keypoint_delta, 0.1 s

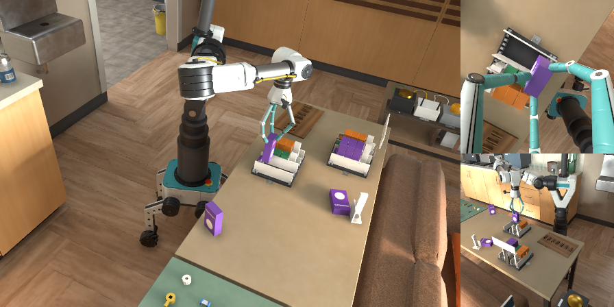R 224 828 1136, -2 99 -12, -91 3 41, 44, tips 0 -17 195, 32 10 199, -32 11 199. Base. Camera 1781, 5 63 78, 100 -8 0

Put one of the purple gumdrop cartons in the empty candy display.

R498503497488501508514500496t500503499i474493494m527495493 B500500500
